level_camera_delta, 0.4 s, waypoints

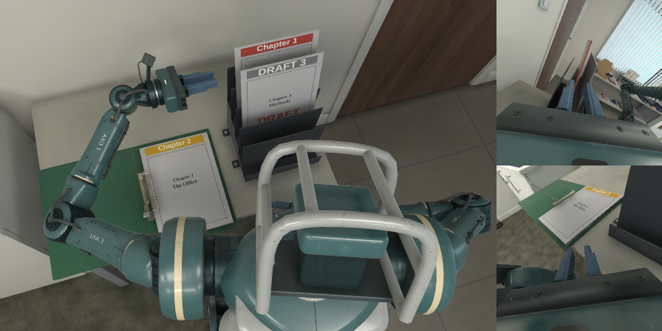R 112 1153 332, -82 50 27, 31 1 95, 20. L -48 906 583, 94 6 33, 34 -29 -90, 20. Base. Camera 1235, 4 93 37, 100 -5 0

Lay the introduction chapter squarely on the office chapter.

R501500500500501499500 L550475520511505497500 B500500500
